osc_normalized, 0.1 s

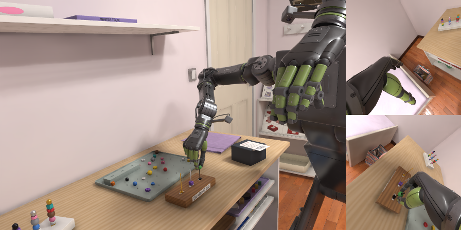R 360 -276 89, 0 0 -100, 93 36 0, 7, tips 15 30 125, 16 60 126, 7 45 65, -10 43 57, -22 42 52. L 509 228 403, 0 0 -100, -100 0 0, 96, tips 15 12 123, 21 -106 124, 4 -106 125, -13 -107 122, -28 -104 102. Base. Camera 934 502 511, -51 -83 -22, -84 53 -7

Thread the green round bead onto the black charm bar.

[-0.002, 0.002, 0.040, 0.000, 0.000, 0.000, 0.71, 0.000, -0.027, 0.001, -0.003, 0.034, -0.002, 0.000, 0.000, 0.000, 0.000, -0.001, 0.006, 0.000, 0.000, 0.000, 0.000, 0.000, 0.000, 0.000, 0.000, 0.000, -1.00, 0.000, 0.000, 0.000, 0.000, 0.000, 0.000, 0.000, 0.000, 0.000, 0.000, 0.000, 0.000, 0.000, 0.000, 0.000, 0.000, 0.000, 0.000]
